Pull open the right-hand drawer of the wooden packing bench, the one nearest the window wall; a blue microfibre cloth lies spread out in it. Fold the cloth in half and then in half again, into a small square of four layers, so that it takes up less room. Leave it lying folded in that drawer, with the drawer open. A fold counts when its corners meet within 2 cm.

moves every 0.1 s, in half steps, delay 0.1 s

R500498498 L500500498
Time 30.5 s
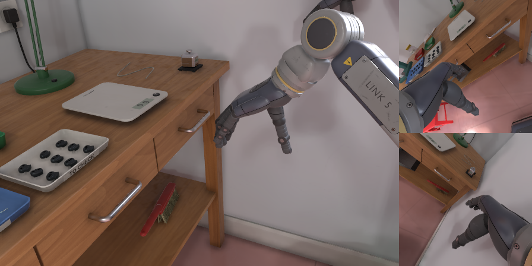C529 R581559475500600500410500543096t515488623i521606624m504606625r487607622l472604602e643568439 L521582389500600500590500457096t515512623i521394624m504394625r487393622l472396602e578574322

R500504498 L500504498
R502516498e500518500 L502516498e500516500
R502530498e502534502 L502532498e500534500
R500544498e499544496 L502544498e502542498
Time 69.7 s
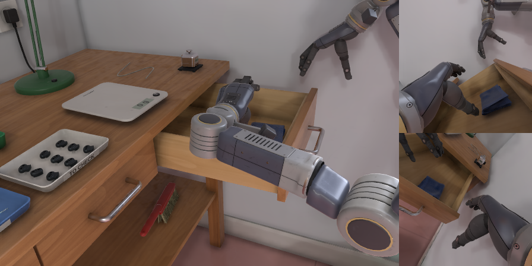C529 R581583475500600500410500543096t515488623i521606624m504606625r487607622l472604602e643592439 L525591441530567568474574438096t515513623i521394624m504394625r488393622l472396602e560589346

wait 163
L500484484
L501464466
L501446448
L501436439
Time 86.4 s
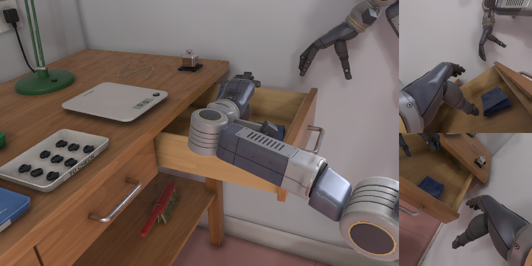C529 R581583475500600500410500543096t515488623i521606624m504606625r487607622l472604602e643592439 L525586436530567568474574438096t515513623i521394624m504394625r488393622l472396602e560590345

L500442445
L500458460
L499478478
L501492492
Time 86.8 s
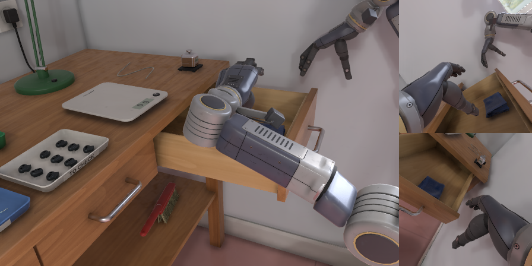C529 R581583475500600500410500543096t515488623i521606624m504606625r487607622l472604602e643592439 L525575426529567568474574438096t515513623i521394624m504394625r488393622l472396602e560591342

hold
hold
hold
hold
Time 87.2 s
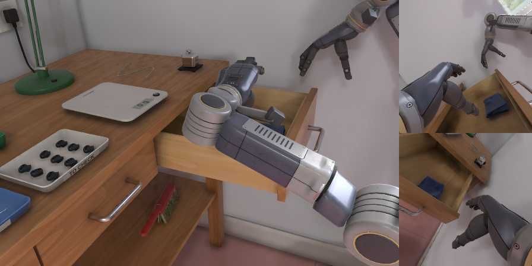C529 R581583475500600500410500543096t515488623i521606624m504606625r487607622l472604602e643592439 L525575426530567568474574438096t515513623i521394624m504394625r488393622l472396602e560591342

hold
hold
hold
hold
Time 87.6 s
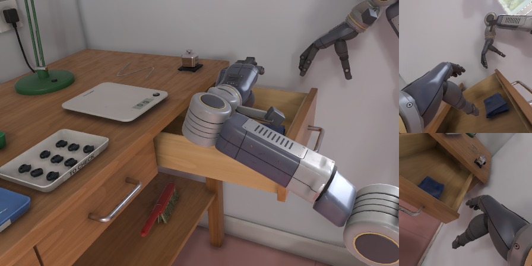C529 R581583475500600500410500543096t515488623i521606624m504606625r487607622l472604602e643592439 L525575426530567568474574438096t515513623i521394624m504394625r488393622l472396602e560591342

hold
hold
hold
hold
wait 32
done
